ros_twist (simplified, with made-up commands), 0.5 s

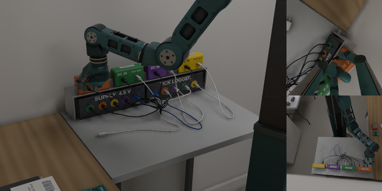R 574 99 965, 55 -22 -80, 75 -30 59, 32, tips 0 29 106, 19 11 152, -19 11 152. Base. Camera -411 1004 1563, 57 -70 -43, -77 -63 0

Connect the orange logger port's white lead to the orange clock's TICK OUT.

twist: {linear: {x: -0.148, y: 0.073, z: -0.027}, angular: {x: -0.01, y: -0.13, z: 0.74}}
gripper: {position: 0.032}
thumb: {thumb_x: 0.000, thumb_y: 0.000, thumb_z: 0.000}
index: {index_x: 0.000, index_y: 0.000, index_z: 0.000}
middle: {middle_x: 0.000, middle_y: 0.000, middle_z: 0.000}
cmd_vel: {linear: {x: 0.000, y: 0.000}, angular: {z: 0.000}}
